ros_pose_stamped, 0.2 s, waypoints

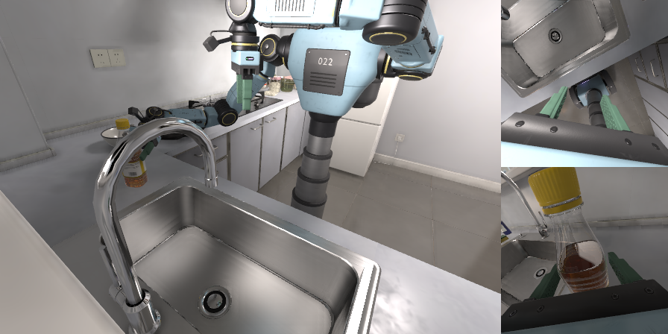R 565 -451 114, 84 44 -31, 46 -89 -1, 85. L 407 -105 316, 1 0 -100, -67 -74 -1, 62. Camera 904 251 460, -73 -48 -49, -56 83 3
right_pose: {position: {x: 0.5650, y: -0.4507, z: 0.1143}, orientation: {x: -0.786, y: -0.188, z: -0.571, w: 0.142}}
right_gripper: {position: 0.0850}
left_pose: {position: {x: 0.4066, y: -0.1051, z: 0.3156}, orientation: {x: -0.934, y: 0.358, z: -0.004, w: 0.003}}
left_gripper: {position: 0.0620}

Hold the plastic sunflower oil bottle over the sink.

right_pose: {position: {x: 0.5649, y: -0.4507, z: 0.1146}, orientation: {x: -0.787, y: -0.188, z: -0.571, w: 0.142}}
right_gripper: {position: 0.0828}
